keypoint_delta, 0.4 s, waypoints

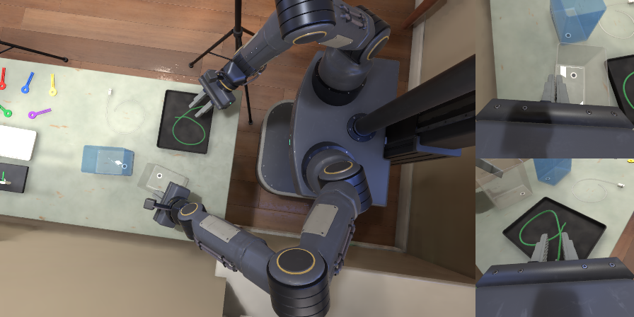R -123 920 244, -70 54 -47, -55 0 83, 24. L -232 903 -18, -60 75 26, 40 0 92, 2. Camera 967, 0 100 10, 100 0 0

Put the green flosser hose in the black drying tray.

R522443526510500485490500515 L500500500514500532486500470
